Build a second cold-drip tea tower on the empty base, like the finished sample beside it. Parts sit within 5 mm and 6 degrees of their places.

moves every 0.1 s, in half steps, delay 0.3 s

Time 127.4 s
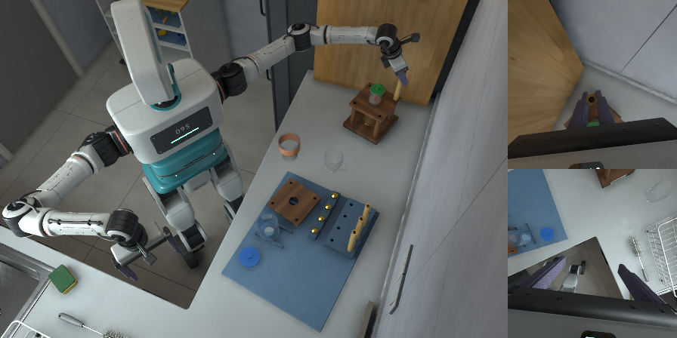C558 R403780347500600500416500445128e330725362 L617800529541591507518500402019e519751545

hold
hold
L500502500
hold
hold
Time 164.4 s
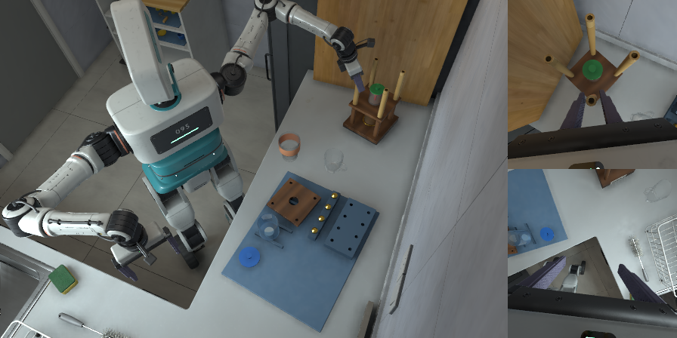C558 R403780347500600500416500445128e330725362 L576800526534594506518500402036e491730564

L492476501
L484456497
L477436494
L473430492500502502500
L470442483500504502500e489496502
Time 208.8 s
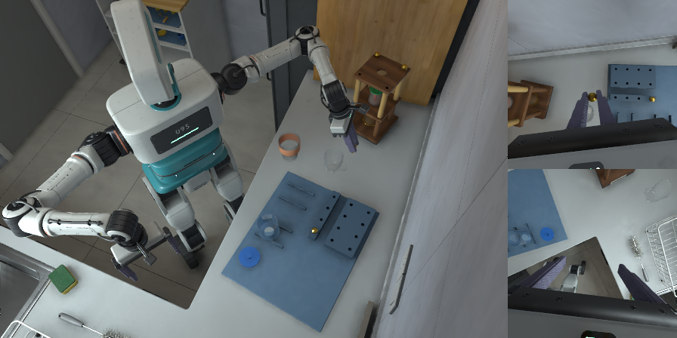C558 R403780347500600500416500445128e330725362 L562798456531594488466499406021e525748536

L551446577502480500500
L553446577500480500500
L552448579500480498500
L552452579500480498500
L554456579502482498500e500502500
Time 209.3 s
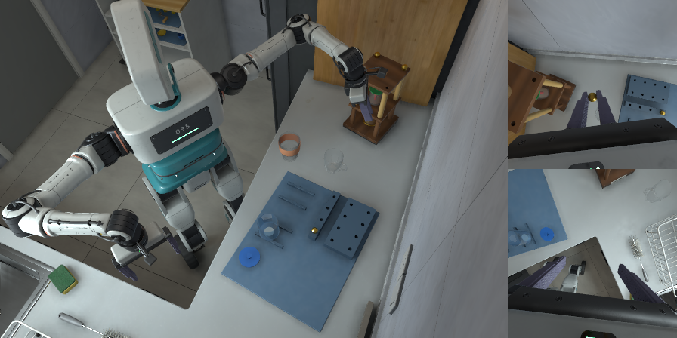C558 R403780347500600500416500445128e330725362 L576783477533594494484499401021e519741544

L556464580502484500500e505506495
L553474575500486500500e505506495
L541490559500490498500
L528504541502494498500
L515508521
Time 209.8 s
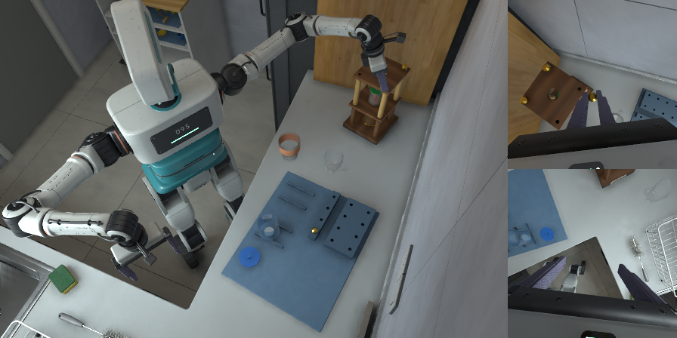C558 R403780347500600500416500445128e330725362 L591771499533594499500499400021e518740545

L507506505
L502502500500500498500
hold
hold
hold
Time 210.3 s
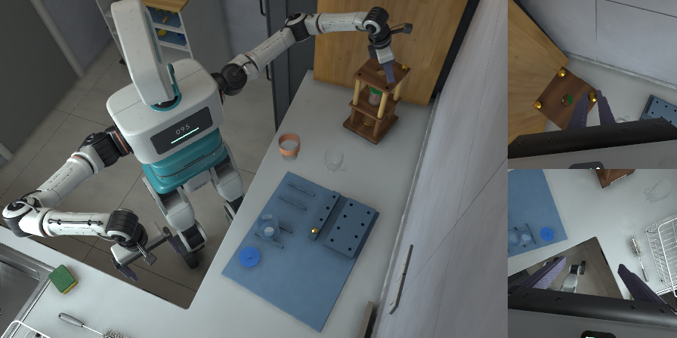C558 R403780347500600500416500445128e330725362 L596772506534594501504500400021e518740545

hold
L500510498
L500520498
L500524500
L500522502
L500524500
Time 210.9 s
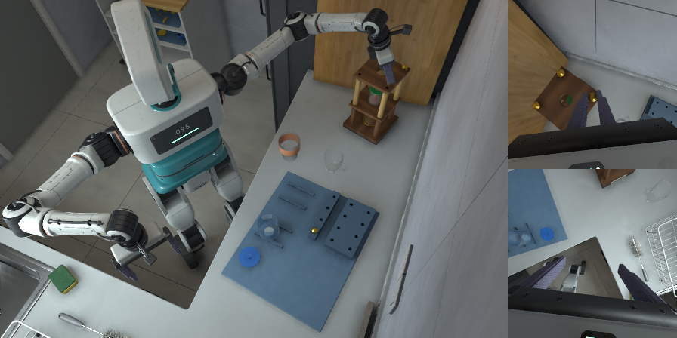C558 R403780347500600500416500445128e330725362 L596773506534594501504500400021e517739546

L500524498
L500524500
L498522500
L498512500
hold
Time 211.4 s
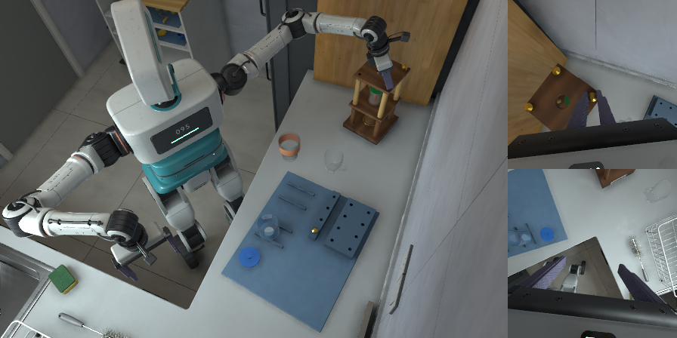C558 R403780347500600500416500445128e330725362 L596780506534594501504500400021e515738548

hold
L502504500500500502515
hold
L500504500
hold
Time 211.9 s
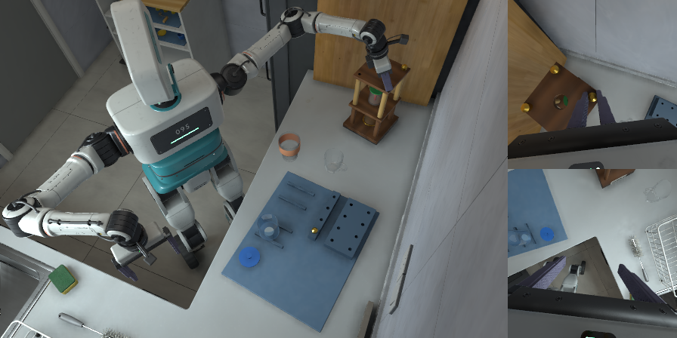C558 R403780347500600500416500445128e330725362 L596782506535594501504500400021e514737549

L498498500
L494484499
L490468498
L479460491500502500500
L469462479500504500506
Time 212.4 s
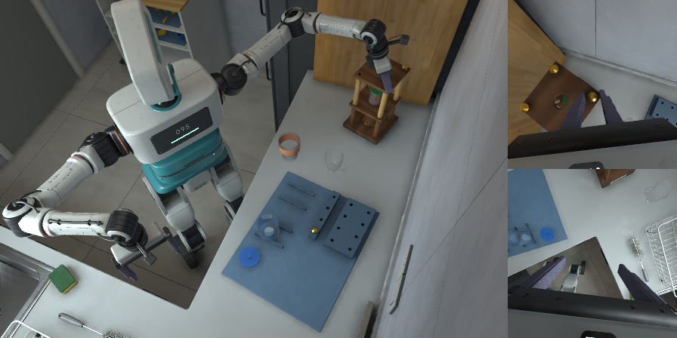C558 R403780347500600500416500445128e330725362 L596782506534594501504500400036e515738548

L456482457500508500500
L445504437500512500500e502508500
L441522424500516500500e502508500
L440532420500518500500
L440540420500520502500
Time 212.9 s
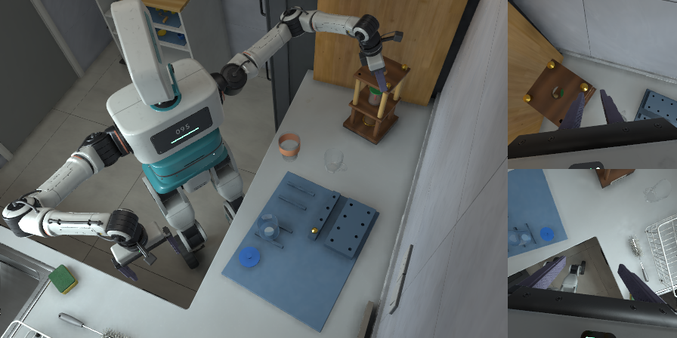C558 R403780347500600500416500445128e330725362 L587774499534594500500500400042e514737549

L440542418500520502500
L442544418500522502500
L444544420500524502500
L444546420500524502500
L444546420500524502500
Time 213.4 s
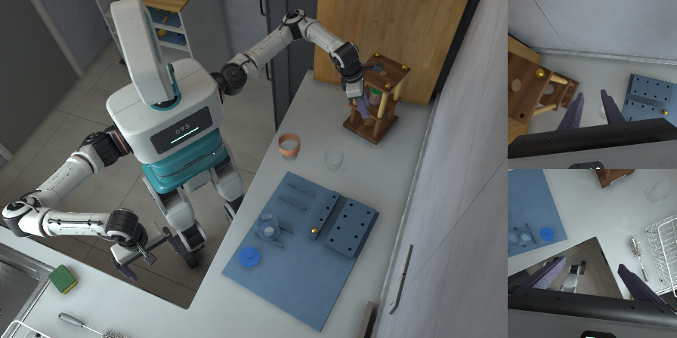C558 R403780347500600500416500445128e330725362 L571784477534594494482500402042e516739547

L444548420498526502500
L446550421498526502500
L445550422500526500500
L447550423500524500500
L447552423500524500500
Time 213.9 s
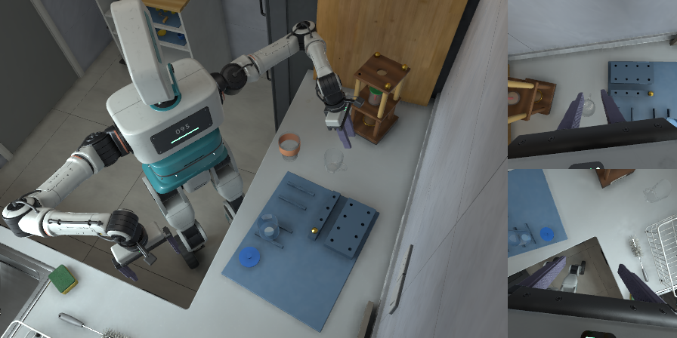C558 R403780347500600500416500445128e330725362 L556797455531594486460500409042e523745539

L447554423500524500500
L447554423498524500500e518542440
L449556425498522502500e512542437
L451556425498522500500
L451560425500520500500
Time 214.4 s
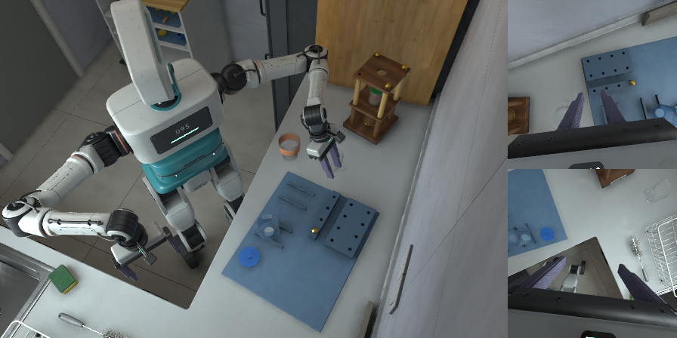C558 R403780347500600500416500445128e330725362 L541811434527594480440501420042e531758522

L453562426500518500500
L455564426498518500500
L460566431498516500500
L467566438500512500500
L479556454500508500500
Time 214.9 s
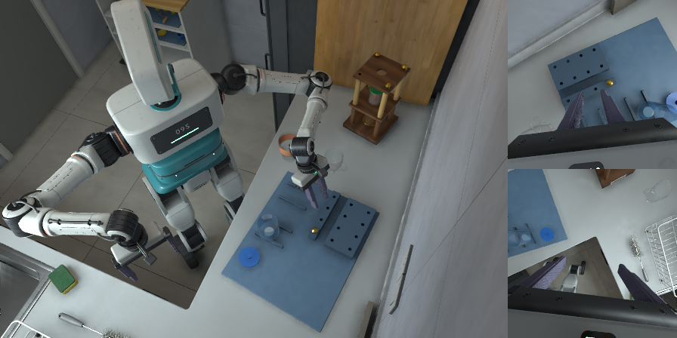C558 R403780347500600500416500445128e330725362 L528828413523594475426500433042e532772503

L491542470498506500500
L498524486
L501510496
hold
hold
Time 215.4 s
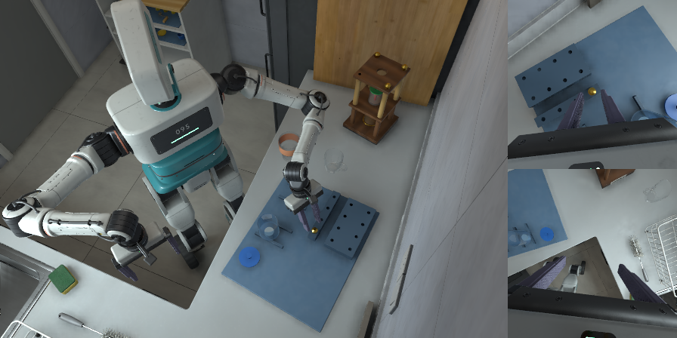C558 R403780347500600500416500445128e330725362 L521842400520594473420500440042e529781490

hold
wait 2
L505514497500502500500
L509528493
L509534491
L509532491
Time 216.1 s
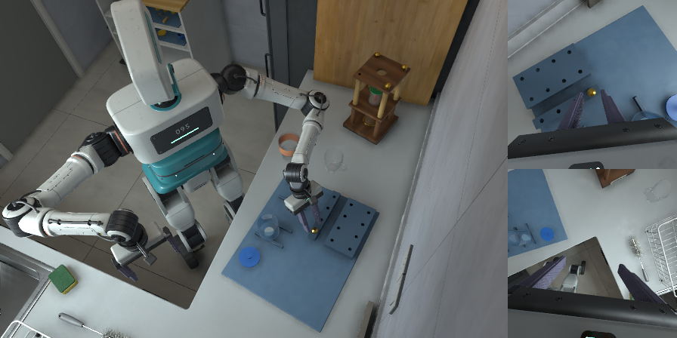C558 R403780347500600500416500445128e330725362 L522843400520594472420500440042e529782490

L507520495
L502506498
hold
L500500500500500500460
L500500500500500500460
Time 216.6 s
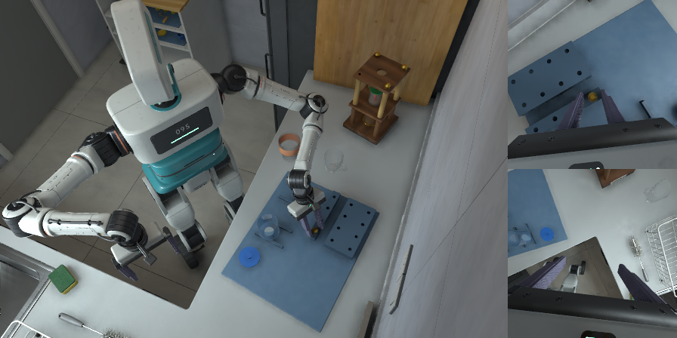C558 R403780347500600500416500445128e330725362 L524850398520594472419500441042e527784490

L500500500500500500460
hold
L500500500500500500473
hold
L500496500
L500476500
L500454500
L500444500
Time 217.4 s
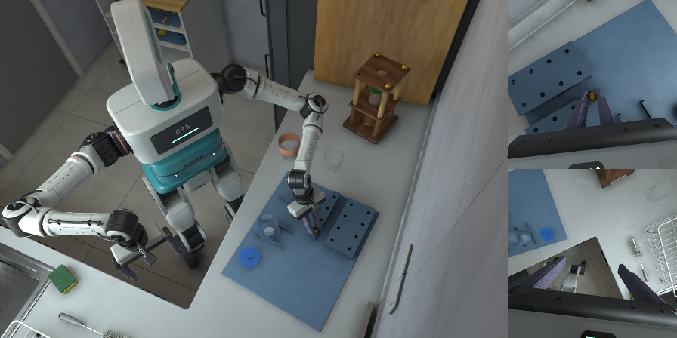C558 R403780347500600500416500445128e330725362 L524850398520594472419500441021e527784490

L500448500
L500468498
hold
hold
L500500500
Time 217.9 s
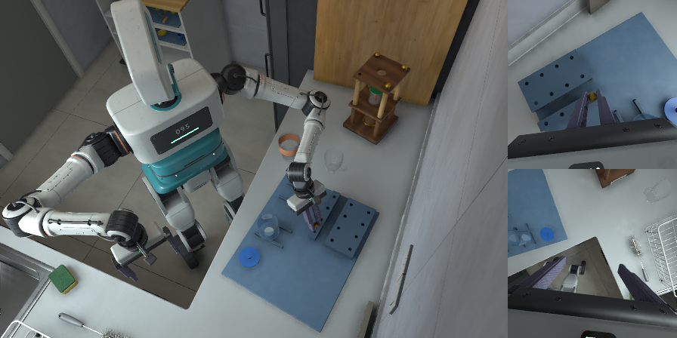C558 R403780347500600500416500445128e330725362 L524839398520594472419500441021e529780489

L502498502
L506490515500498500500
L511480530500494500500
L522466552500488500500
L529452571500484500500
L533444582502480500500
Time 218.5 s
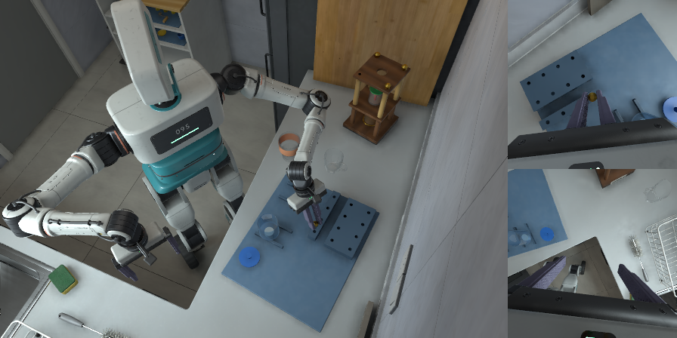C558 R403780347500600500416500445128e330725362 L524837399520594473420500441021e530779490

L533442586502478502500
L535442589500476502500
L537444589500474500500
L537444589502470500500
L535442589502470500500
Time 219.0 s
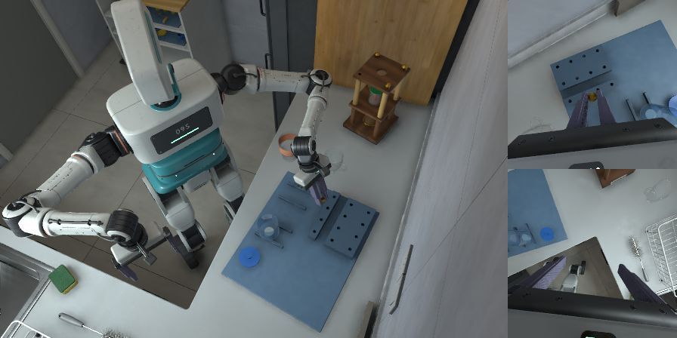C558 R403780347500600500416500445128e330725362 L532825418524594476430500429021e533769507

L535442589502470500500
L537444589502468500500
L537446589500468500500
L534446590500468500500
L536444591502468500500
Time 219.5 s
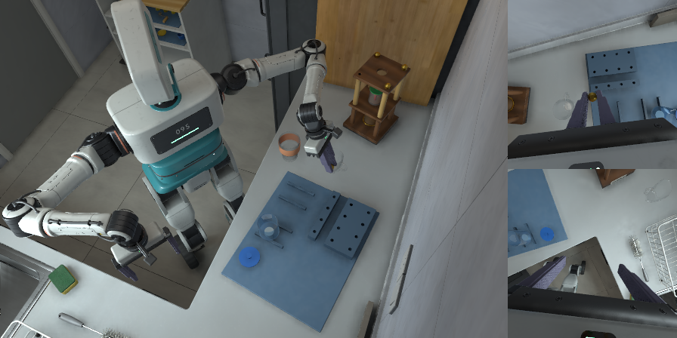C558 R403780347500600500416500445128e330725362 L541809443530594483452499412021e529754528

L536446591502468500500
L536448593500468500500
L536448593500468500500
L536450593502470500500
L536450593502472498500e458482532
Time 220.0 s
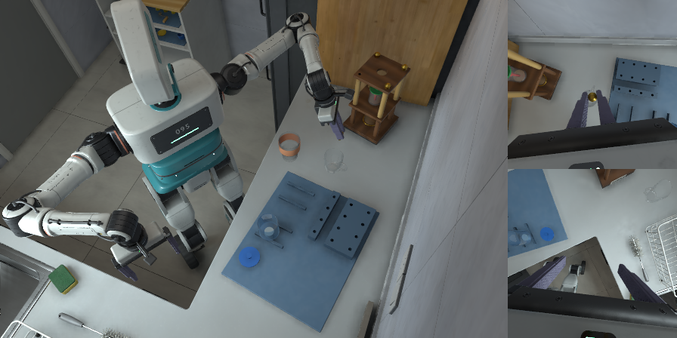C558 R403780347500600500416500445128e330725362 L551794468533594493480500402021e517739546

L538452593502474498500e461488528
L538454593500474500500
L538456595500476500500
L538460595502478500500
L538468595502480498500
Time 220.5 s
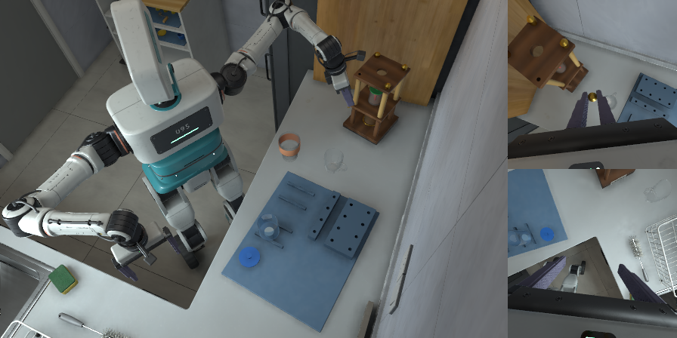C558 R403780347500600500416500445128e330725362 L561780493534594502508500400021e504732557

L538478589502484498500
L531494572500488498500
L523508548500492498500
L512508524
L505504507
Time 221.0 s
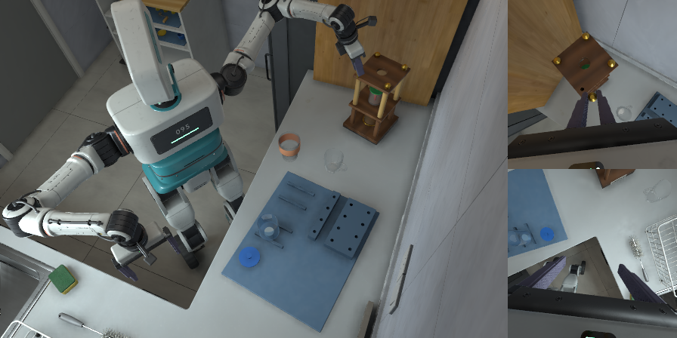C558 R403780347500600500416500445128e330725362 L572770519532594509527500404021e496728561

L500502500
hold
hold
hold
hold
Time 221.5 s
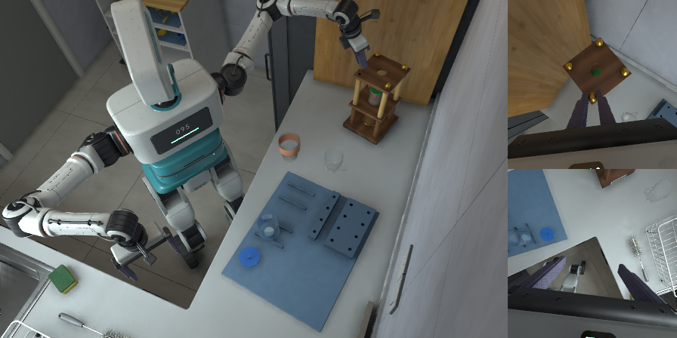C558 R403780347500600500416500445128e330725362 L575772526533594510531500405021e494728562

L498508500
L498518500e499510504
L498522502502500498500
L500522500
L498524500
L500526500
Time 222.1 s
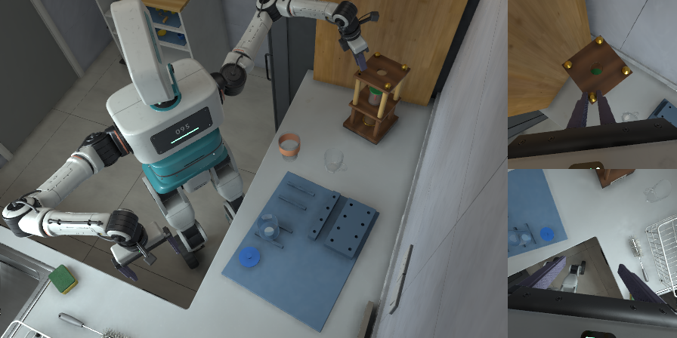C558 R403780347500600500416500445128e330725362 L574774526533594510531500405021e494729562

L500524500
L500520500
L500512500
hold
hold
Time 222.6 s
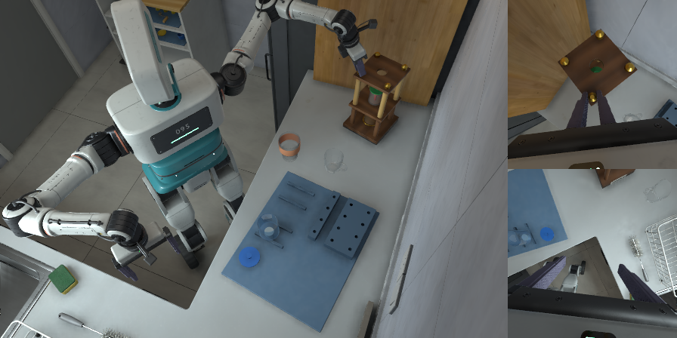C558 R403780347500600500416500445128e330725362 L574781526533594511531500405021e493730563

L500502500500500502515
hold
L500502500500500500500
hold
hold
hold
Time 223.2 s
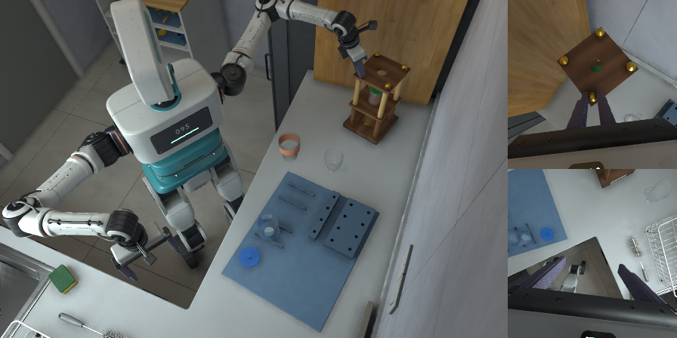C558 R403780347500600500416500445128e330725362 L574782526533594511531500405029e493730563

L498490500
L492476497
L483460491500502500540
L475448480500506500540
L464454458500512502540
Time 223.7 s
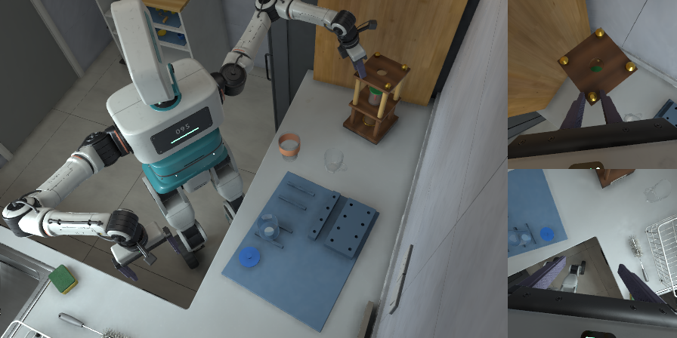C558 R403780347500600500416500445128e330725362 L574780526533594511531500405036e493730563

L454474432499518504540e513502494
L451496415499524504540e522510491
L452510407499528506537
L452520405499530506500
L450528407499532508500
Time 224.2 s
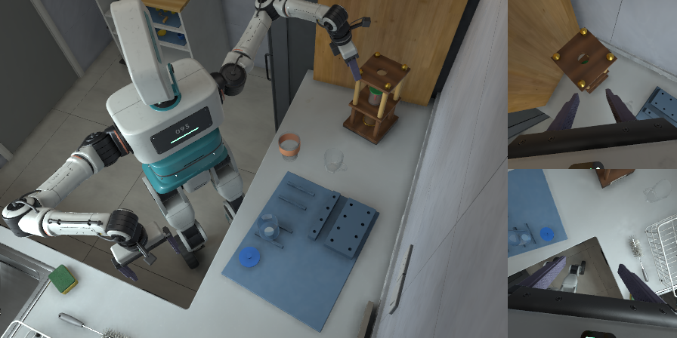C558 R403780347500600500416500445128e330725362 L565770514533594507520500402076e493729562

L452530407499534508500
L454532408499536506500
L453534412499536506500
L455532414499536506500
L455532416501536506500
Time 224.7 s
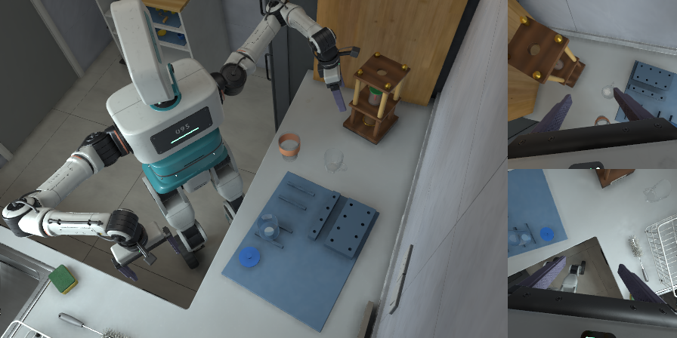C558 R403780347500600500416500445128e330725362 L551777488528596498490501401102e503731557

L456532418501536504500
L456534420500536502500
L456534420500536502500
L454534422500536502500
L454534422500536500500
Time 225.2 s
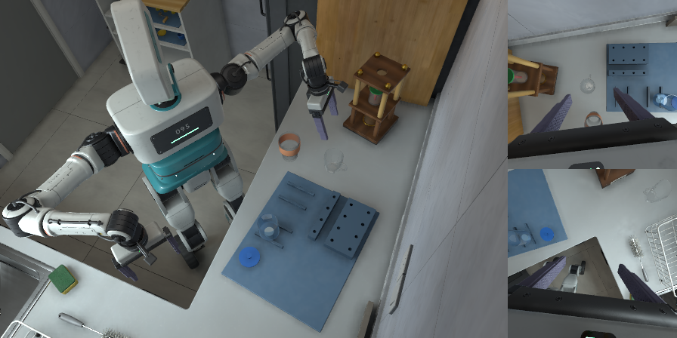C558 R403780347500600500416500445128e330725362 L539786465522597490457501410102e517739546

L451534423498536500500
L449534423498538500500e527546429
L447534425496536497500
L445536422496536497500
L441538424496536499500
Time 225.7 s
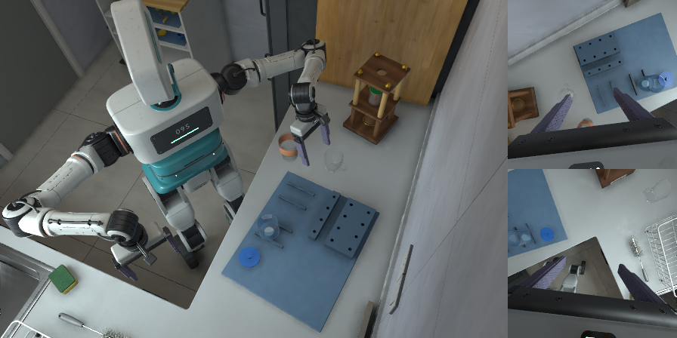C558 R403780347500600500416500445128e330725362 L526796444517597483429500430102e530754526

L435538425494536499500
L430540428494534497500
L427540434494532497500
L423542439492530499500
L419544447492528499500
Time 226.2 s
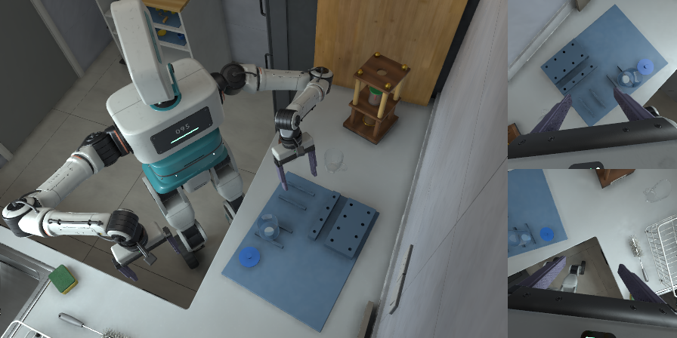C558 R403780347500600500416500445128e330725362 L509806423512596475409500458102e534767504

L420550455494526499500
L423556463496522501500
L440556472498518502500
L465548480498512500500
L482534489498506500500
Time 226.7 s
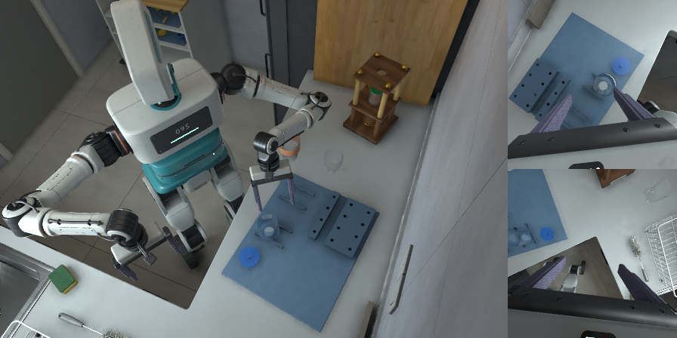C558 R403780347500600500416500445128e330725362 L488819408506595468401501484102e530778486

L493516495
hold
hold
hold
hold
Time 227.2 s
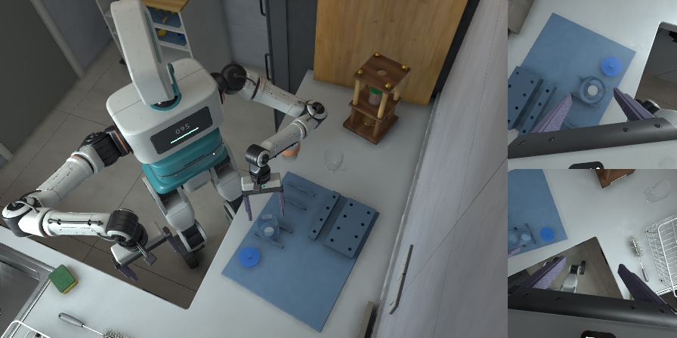C558 R403780347500600500416500445128e330725362 L480828404503594466400501492102e526784481

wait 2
L503516496500502500500
L502532488
L503550482
L503560478
L501554480
L500538486
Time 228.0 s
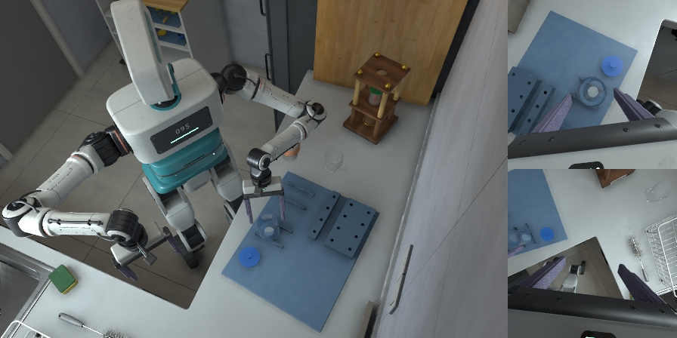C558 R403780347500600500416500445128e330725362 L481833402503594466400500492102e525785482

L501520494
hold
hold
L500500500500502502470
hold
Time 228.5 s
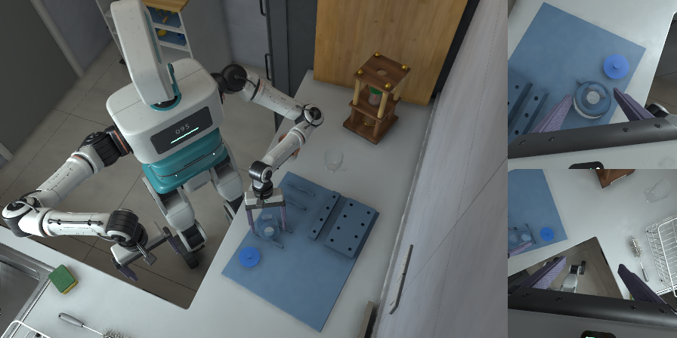C558 R403780347500600500416500445128e330725362 L481843398503594467400500492102e523789481

L500500500500500500500
hold
hold
hold
L500498500
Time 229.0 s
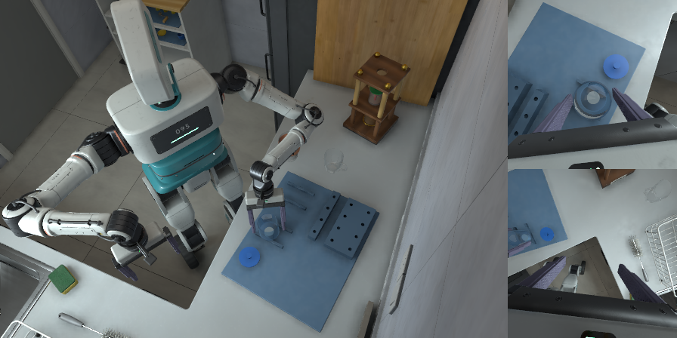C558 R403780347500600500416500445128e330725362 L481843398502594466400500493086e523789482

L500488500500500500496
L500474500
L500456500
L500448500e504488488
L500454500
L500468500
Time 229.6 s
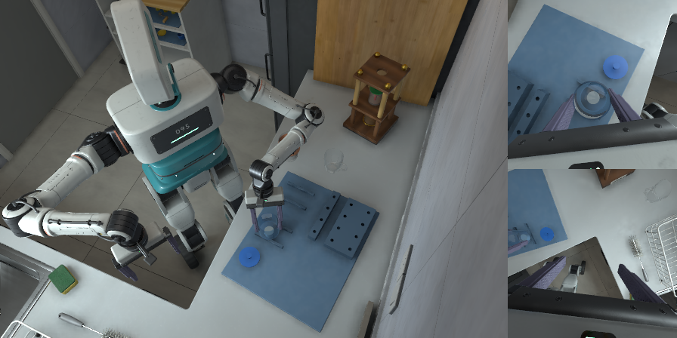C558 R403780347500600500416500445128e330725362 L481841398502594466400500493075e524788481

L500482498
hold
hold
hold
L515494508500498500500
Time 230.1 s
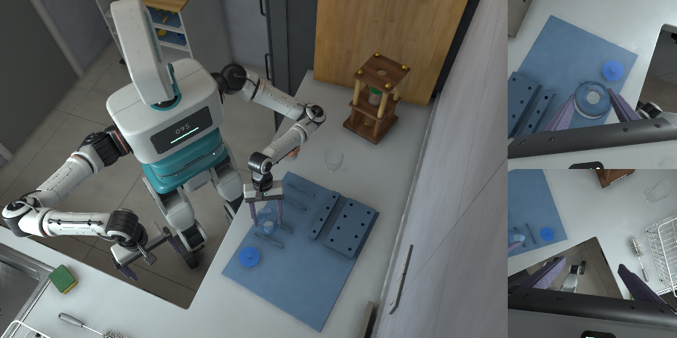C558 R403780347500600500416500445128e330725362 L481831398502594466400500493075e525785479

L533486519500496500500
L554474533500492500500
L570464542500488500500
L581460549500484500500
L585458554500482500500
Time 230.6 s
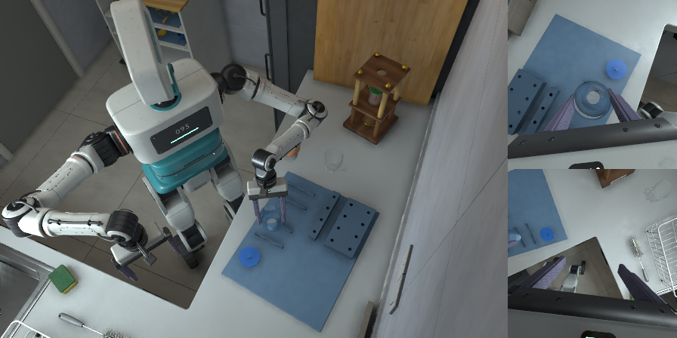C558 R403780347500600500416500445128e330725362 L486829401503594466400500491075e526784482

L584456556500480500500
L584454558500478498500
L581452562500476498500
L577450565500474500500
L574450567502472500500
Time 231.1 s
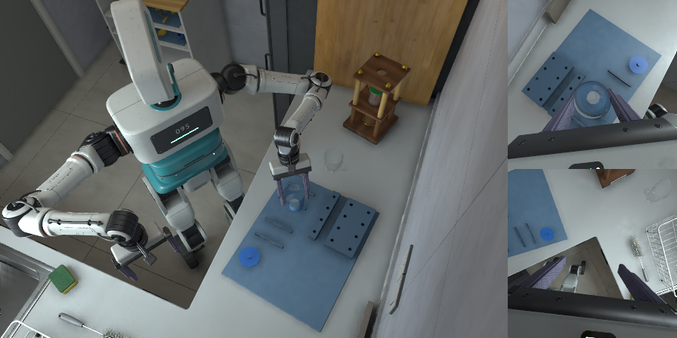C558 R403780347500600500416500445128e330725362 L509817415508594467403499475075e532772503

L574450567502470500500
L572450568500468500500
L570450572500468498500
L567448573500468498500
L565448573500468500500
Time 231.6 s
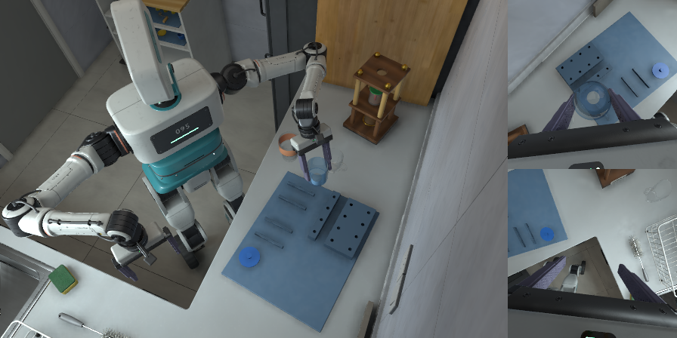C558 R403780347500600500416500445128e330725362 L530804433516594470413499450075e530756524

L565448575500466500500
L562450579502464498500
L560450580502464498500
L558448580500466500500e469478531
L558448582500466500500
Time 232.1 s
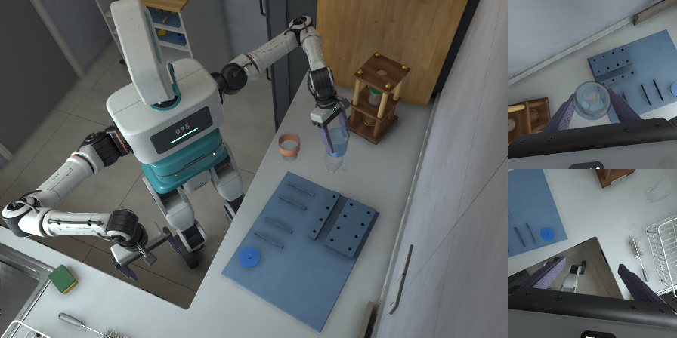C558 R403780347500600500416500445128e330725362 L548790454525594477433499426075e521742541

L558452584500466498500
L556452584500466498500
L555452586502466500500
L555454588502466500500
L553456587502468498500
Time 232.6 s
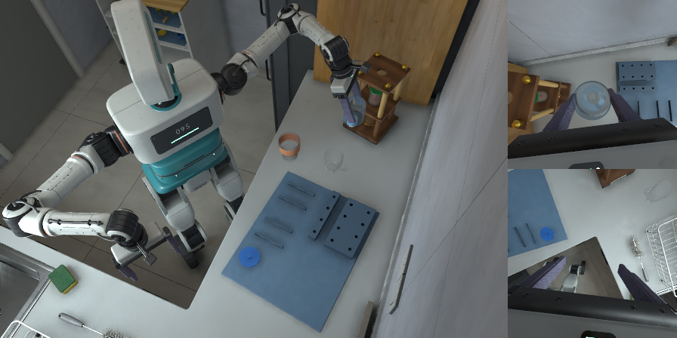C558 R403780347500600500416500445128e330725362 L564776477531594486461499408075e512735550

L553456587500468498500e493492503
L553458587500470498500e500496498
L555464590502472498500e501490496
L554472592502474500500e495470495
L557482590500476500500e495470493
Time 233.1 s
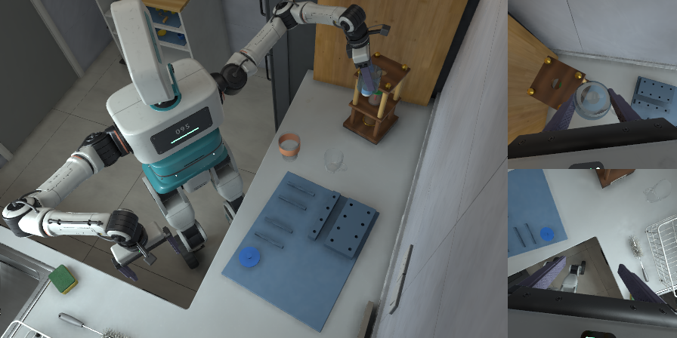C558 R403780347500600500416500445128e330725362 L579764501533594496491499400075e509731553

L556494582500478498500e504488490
L545514558502482498500
L531528533502488498500
L516522515
hold
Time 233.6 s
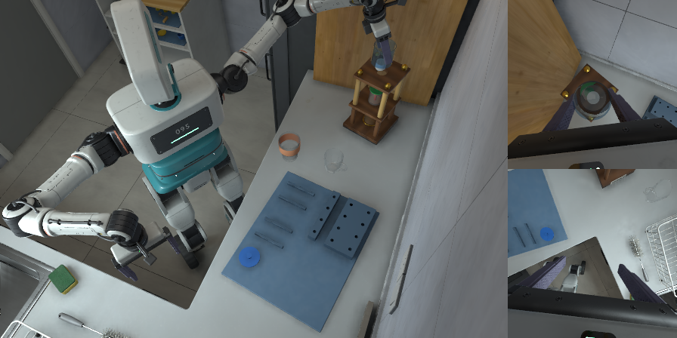C558 R403780347500600500416500445128e330725362 L593759525533594504514499401075e509727551

L500500498
hold
hold
hold
hold
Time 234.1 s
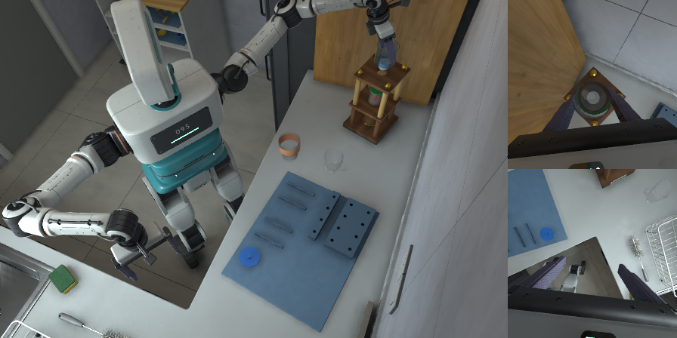C558 R403780347500600500416500445128e330725362 L596763527533594506517500402075e510728550

L496514499
L492526497500500498500
L494528499
L496524499
L500524500
L500526500
